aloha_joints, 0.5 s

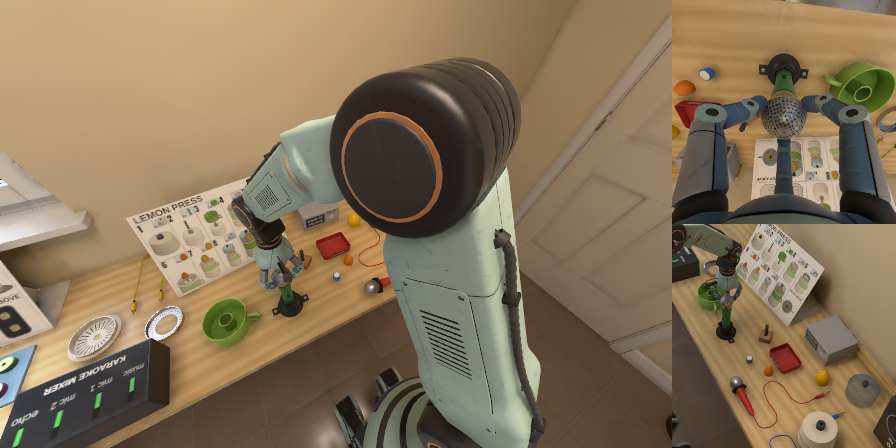R joints -20 15 110 -4 46 -41, 403 152 190, 0 0 -100, 44 90 0, 43, tips 0 -30 146, 25 15 145, -26 15 146. Torso joints 246. Base. Camera 45 172 734, 61 -33 -72, -47 -88 0
[-0.352, 0.268, 1.924, -0.072, 0.797, -0.718, 0.31, 0.000, -0.030, 0.146, 0.025, 0.015, 0.145, -0.026, 0.015, 0.146, 0.246, 0.000, 0.000, 0.000]

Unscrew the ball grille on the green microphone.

[-0.352, 0.268, 1.924, -0.076, 0.797, -1.879, 0.20, 0.000, -0.004, 0.134, -0.006, -0.003, 0.126, 0.006, -0.004, 0.126, 0.246, 0.000, 0.000, 0.000]
